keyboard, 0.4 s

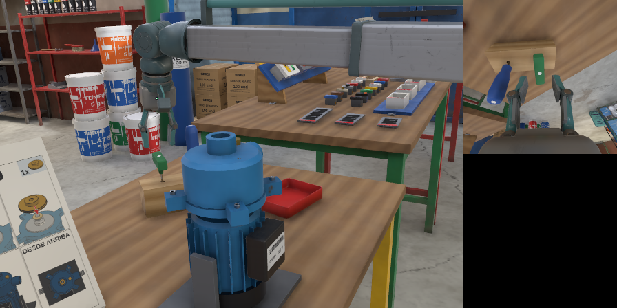R -181 272 960, -10 98 16, -94 -5 -33, 46. Base. Camera 451, -2 31 95, 100 5 0

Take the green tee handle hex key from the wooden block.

> d1 f2
